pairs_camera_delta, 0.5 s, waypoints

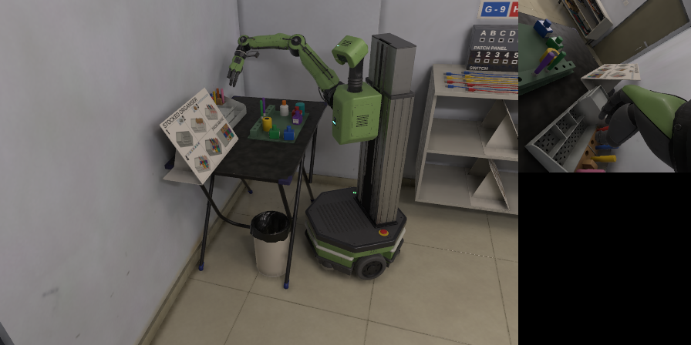R -137 -479 2165, -30 81 50, -18 47 -87, 22, tips 15 28 125, 24 65 125, 6 65 125, -10 40 66. Base. Camera 1628, -6 -85 -53

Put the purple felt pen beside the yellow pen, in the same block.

position x=+81 y=+17 z=-57 rotation rx=-6.6 ry=-30.6 rz=-11.4 grip=-1 thumb thumb_x=-1 thumb_y=+0 thumb_z=+0 index index_x=+0 index_y=+0 index_z=+0 middle middle_x=+0 middle_y=+0 middle_z=+0 ring ring_x=+0 ring_y=+0 ring_z=-1 | base forward=+0 left=+0 turn_left=+0.0
